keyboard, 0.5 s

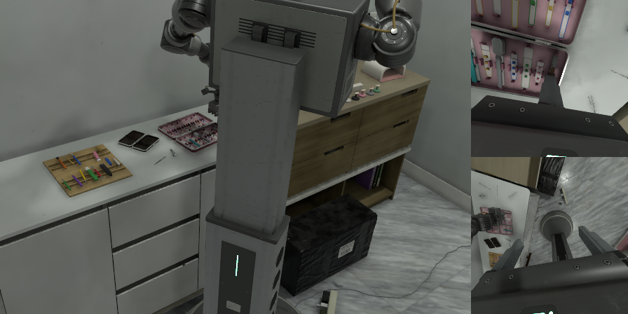R 313 556 1660, 0 100 0, 91 0 -41, 110. L 4 1032 1822, 0 100 0, 72 0 70, 0. Base. Camera 1828, 3 54 84, 100 -6 0

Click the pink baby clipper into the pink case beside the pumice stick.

L> a80 r37 s42 k2 q31 l3 z18
